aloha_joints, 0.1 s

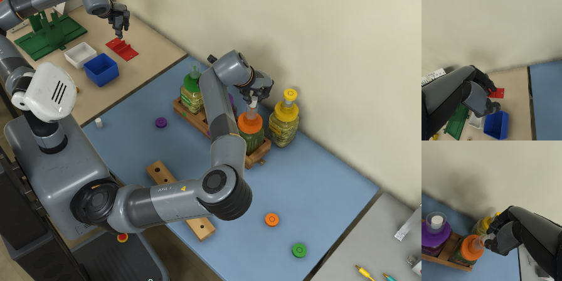R joints 114 69 -94 113 83 -68 71, 605 -103 271, -1 -1 -100, 100 1 -1, 12, tips 17 33 123, 25 60 124, 6 63 124, -14 43 56. L joints 123 122 -103 120 -104 89 -117, 443 412 252, 1 0 -100, -71 -71 0, 26, tips 17 -25 124, 25 -67 125, 6 -67 124, -13 -40 66. Torso joints 549. Base. Camera -1 -706 1207, 35 47 -81, 81 -58 1
[2.153, 2.127, -1.793, 2.090, -1.811, 1.547, -2.043, 0.27, 0.017, -0.025, 0.124, 0.025, -0.067, 0.125, 0.006, -0.067, 0.124, -0.013, -0.040, 0.066, 1.994, 1.198, -1.635, 1.974, 1.448, -1.192, 1.239, 0.12, 0.017, 0.033, 0.123, 0.025, 0.060, 0.124, 0.006, 0.063, 0.124, -0.014, 0.043, 0.056, 0.549, 0.000, 0.000, 0.000]

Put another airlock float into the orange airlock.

[2.153, 2.127, -1.793, 2.090, -1.811, 1.547, -2.043, 0.27, 0.017, -0.025, 0.123, 0.026, -0.067, 0.125, 0.006, -0.067, 0.124, -0.013, -0.040, 0.066, 1.977, 1.199, -1.644, 1.989, 1.422, -1.178, 1.257, 0.00, 0.017, 0.042, 0.120, 0.025, 0.056, 0.123, 0.006, 0.057, 0.122, -0.013, 0.043, 0.056, 0.549, 0.000, 0.000, 0.000]
